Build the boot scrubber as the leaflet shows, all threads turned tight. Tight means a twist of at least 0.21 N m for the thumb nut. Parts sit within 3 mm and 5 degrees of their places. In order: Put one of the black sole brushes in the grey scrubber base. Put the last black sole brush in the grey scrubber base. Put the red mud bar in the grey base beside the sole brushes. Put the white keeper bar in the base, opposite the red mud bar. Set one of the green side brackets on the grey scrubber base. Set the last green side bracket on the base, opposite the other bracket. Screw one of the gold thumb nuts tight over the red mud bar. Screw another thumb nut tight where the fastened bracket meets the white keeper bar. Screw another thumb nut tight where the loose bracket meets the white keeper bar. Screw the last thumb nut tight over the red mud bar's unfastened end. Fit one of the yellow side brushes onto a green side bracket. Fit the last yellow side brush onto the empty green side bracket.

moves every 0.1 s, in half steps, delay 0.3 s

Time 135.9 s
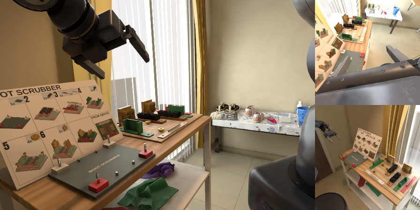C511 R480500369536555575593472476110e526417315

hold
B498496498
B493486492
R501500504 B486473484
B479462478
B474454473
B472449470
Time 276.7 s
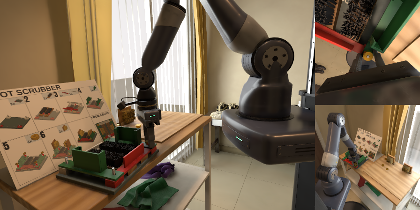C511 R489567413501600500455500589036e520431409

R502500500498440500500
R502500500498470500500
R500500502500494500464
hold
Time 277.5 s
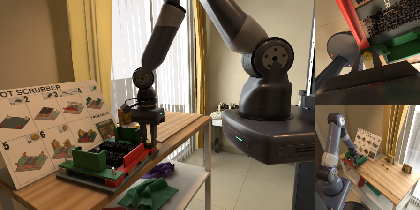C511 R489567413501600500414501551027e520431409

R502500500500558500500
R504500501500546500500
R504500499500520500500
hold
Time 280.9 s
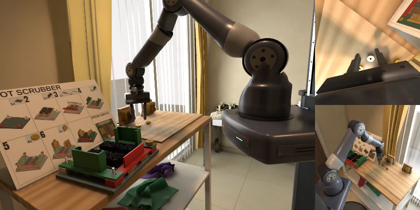C511 R473563481501600499405501469045e521446446

hold
hold
R500498498
hold
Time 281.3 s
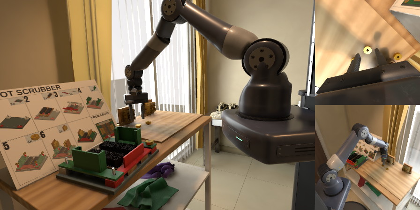C511 R471565487501600499406501466045e520449449

hold
R500498498
hold
R500498498
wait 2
R502510500
R504522503502500502500
R502534502
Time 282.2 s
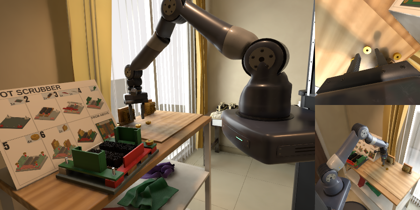C511 R471564486501600499406501466045e520449448

R502542500
R502538500
R502526500
R500512500
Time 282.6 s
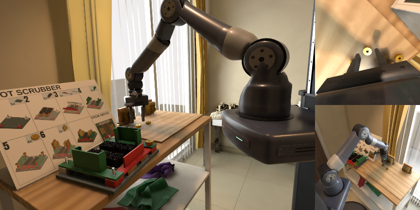C511 R471569487500600500406500466045e519451450

hold
hold
R502498498500500500460
R502498498500500500460
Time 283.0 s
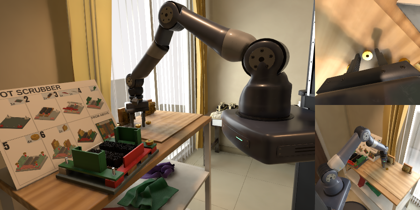C511 R471575487500600500406500466045e517455451

R502498498500500500460
hold
hold
R502498500500500500461
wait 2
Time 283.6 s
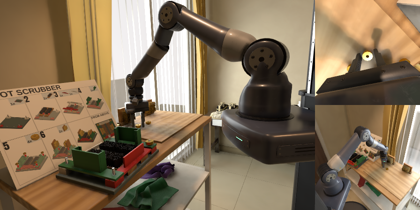C511 R471575487500600500406500466034e517455451

hold
hold
R500486498
R501470494500498500500
R496450475500488500500
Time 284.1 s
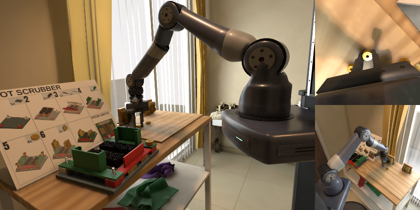C511 R471575487500600500406500466026e517455451

R489436452500478500500
R484438433500470500500
R477450424500464500500
R468466418500462500500
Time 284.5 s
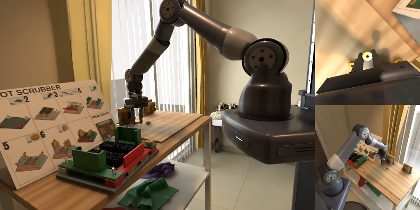C511 R470566482500600500409500458026e519448446

R462478417500464500500
R458488419498464500500
R454494418498462500500
R453502422500462500500
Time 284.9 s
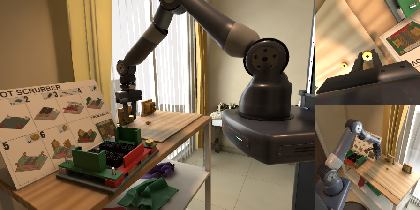C511 R464558465500600500423500436026e518442435

R450504419500462500500
R452508420500466500500
R455510426500474500500
R466508444500486502500
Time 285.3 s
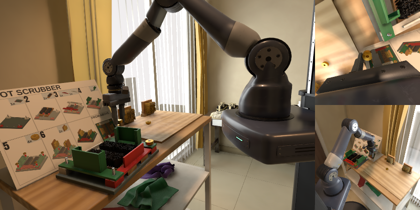C511 R453558447501600500445501416026e512444426

R479506464
R491502482498498500500
hold
hold
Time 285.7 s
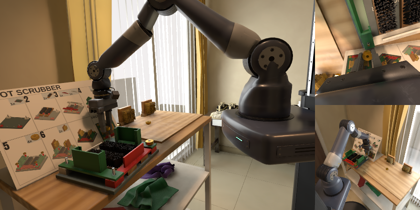C511 R445560435501600500456501410026e507447420

hold
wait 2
R504498503
hold
hold
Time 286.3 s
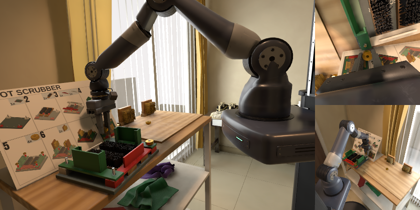C511 R445561434501600500457500410026e507448419

hold
R513500494500500502500
R524502488
R524502488
R518502491
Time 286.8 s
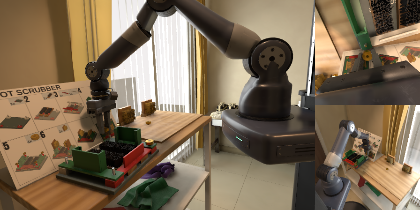C511 R445561435501600500457500410026e507448420

R513506496
R506506499
R502506500
R502508500
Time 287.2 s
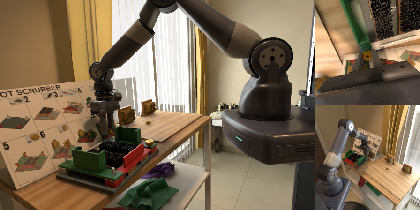C511 R449562432500600499457500410026e509445418

R502510500
R502510500
R502506500500502502500
hold
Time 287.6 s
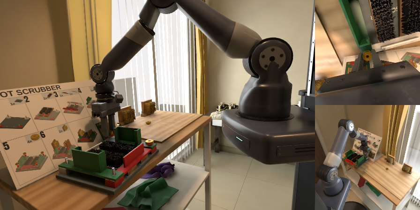C511 R450564432501600499457500410026e508446419

hold
hold
R502498500502456500500
R502498500502412500500
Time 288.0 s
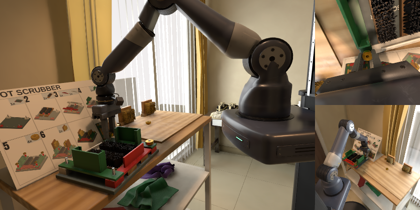C511 R450565432500600499456499410026e508447419

R502498500502394498500
R502498500500394498500
R502498498500396500500
R502498500500398500500
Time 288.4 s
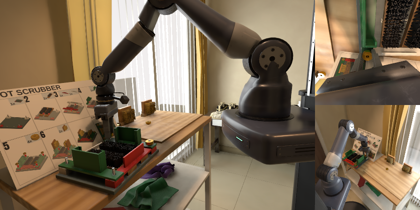C511 R450565432500600500506500400026e508447419

R502498500502396500500
R502498500502396500500
R502498500500394500500
R502498500500396498500
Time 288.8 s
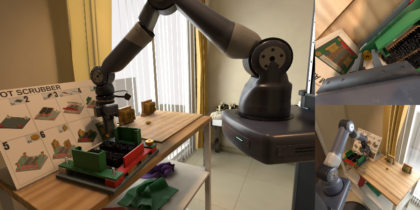C511 R450565432501600500574500433026e508447419

R502498500502396500500
R502498498502400500500
R502502500500440500500
R502508500500478500500
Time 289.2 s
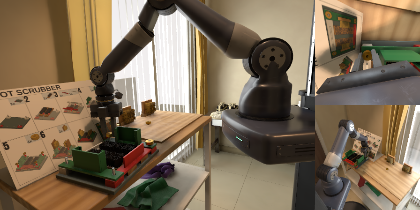C511 R450565432501600501600499507026e507447418

R502508500
R502504500500508500500
R502502498500546500500
R502502498500588500500
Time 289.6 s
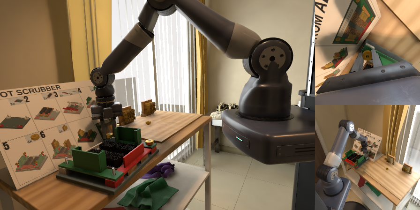C511 R449566432501600501594499533026e507447418

R502502498498608500500
R502502498498612502500
R502502498500612502500
R502502498498612500500
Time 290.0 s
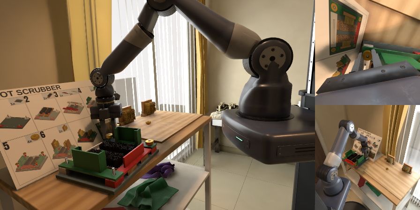C511 R449566432501600501598499480026e507448418

R502502498498610502500
R502502498500612502500
R502502498498614502500
R502502498498614502500
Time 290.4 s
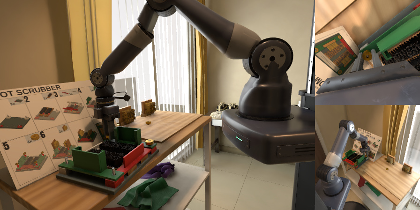C511 R449566432501600500560500420026e507448419

R502502498498614502500
R502502498498612502500
R502502498498612502500
R502502500498612502500
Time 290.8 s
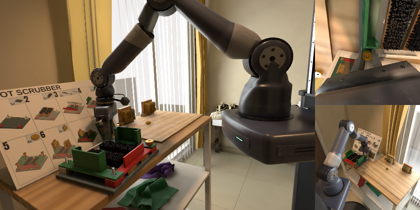C511 R449566432500600500481501402026e507448419

R502502500498614502500
R502502500500612502500
R502502500500614502500
R502502500499614504500
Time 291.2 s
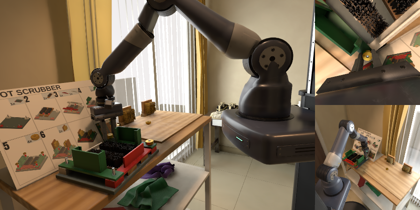C511 R449566432500600501415501447026e507448419

R502502500499612504500
R502502500500612502500
R502502500500612502500
R502502500500612502500
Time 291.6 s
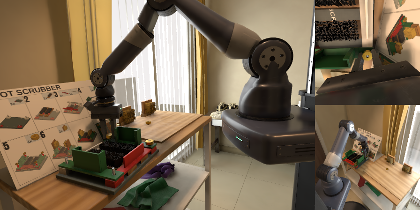C511 R449566432500600501404500528026e507448418

R502502500500614502500
R502502500500606502510
R502502500500566502500
R502500500502526502500
